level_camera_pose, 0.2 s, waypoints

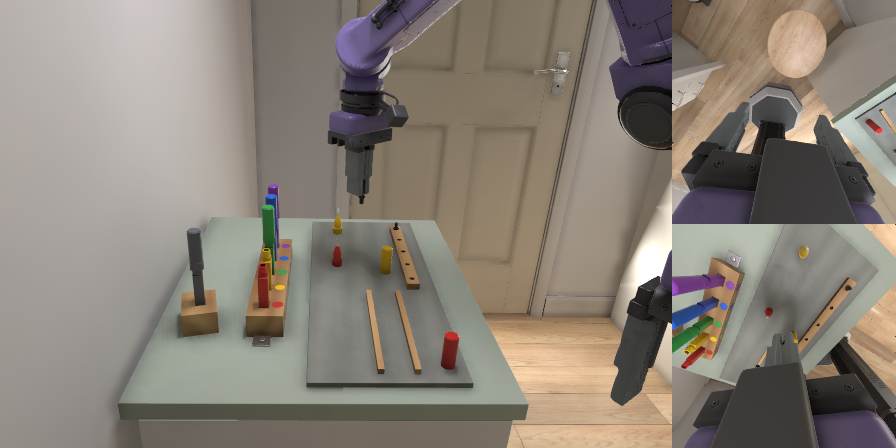R 44 275 787, 0 100 1, 74 0 67, 4. L 257 256 260, 0 100 0, -58 0 82, 94. Camera 421, 1 40 92, 100 -3 0
R511569447500600501574500567004 L564564315500600500442500582094

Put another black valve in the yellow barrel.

R498563434500600500565500576000
